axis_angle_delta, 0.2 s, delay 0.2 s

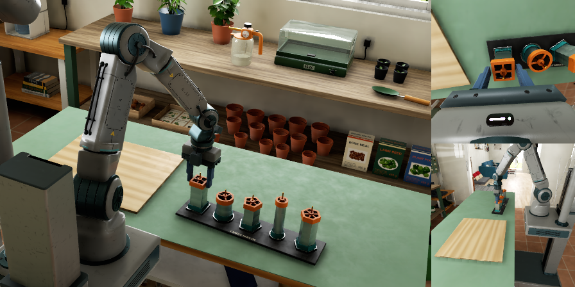R 431 -119 118, 0 1 -100, -6 -100 -1, 56. Base. Camera -868 -679 1047, 81 32 -49, 40 -91 6

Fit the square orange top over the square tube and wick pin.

position: 0.0 0.0 2.4; gripper: 9.0
base: 0.0 0.0 0.0
